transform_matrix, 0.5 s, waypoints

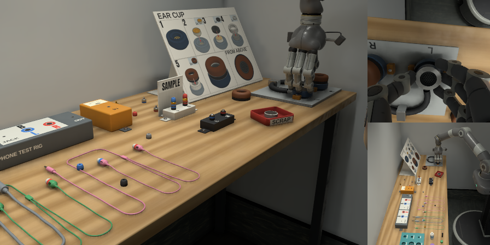R 455 -578 55, 0 1 -100, 5 100 1, 45, tips 0 -36 176, 30 20 178, 0 33 178, -30 21 178. Camera 108 540 326, 55 -76 -34, -81 -59 0
matrix: -0.999 0.052 0.000 0.455 0.052 0.999 0.005 -0.578 0.000 0.005 -1.000 0.055; gripper: 0.045; thumb: 0.000 -0.036 0.176; index: 0.030 0.020 0.178; middle: 0.000 0.033 0.178; ring: -0.030 0.021 0.178

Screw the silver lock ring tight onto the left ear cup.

matrix: -0.500 0.866 0.000 0.456 0.866 0.500 0.001 -0.577 0.001 0.000 -1.000 0.054; gripper: 0.029; thumb: 0.000 -0.017 0.170; index: 0.030 0.012 0.175; middle: 0.000 0.024 0.176; ring: -0.030 0.007 0.173
